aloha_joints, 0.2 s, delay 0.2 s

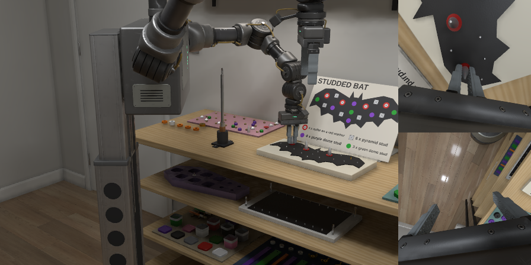R joints -27 142 34 98 -78 43 131, 477 -415 450, 0 0 -100, 0 100 0, 110. L joints 93 33 -126 91 -56 2 -112, 534 309 45, 0 0 -100, -98 -19 0, 13. Torso joints 781. Base. Camera 286 -1647 679, -6 95 -29, 100 6 -2
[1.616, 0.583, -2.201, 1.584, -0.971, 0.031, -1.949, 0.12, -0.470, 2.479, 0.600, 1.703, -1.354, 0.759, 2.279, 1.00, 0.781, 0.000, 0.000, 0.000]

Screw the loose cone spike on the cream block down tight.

[1.662, 0.550, -2.299, 1.594, -0.891, 0.063, -2.733, 0.26, -0.472, 2.478, 0.599, 1.702, -1.353, 0.758, 2.278, 1.00, 0.781, 0.000, 0.000, 0.000]
